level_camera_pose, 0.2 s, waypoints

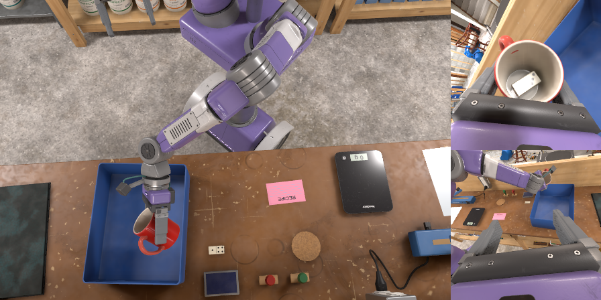R -225 715 560, 30 46 -84, -95 2 -32, 94. L -179 950 93, -5 51 -86, -44 76 48, 83. Camera 1207, 0 95 32, 100 -1 0
R444679390530546416405502468094 L455737273495551414456576548083

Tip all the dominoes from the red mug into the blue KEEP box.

L450736273500543410468585541073
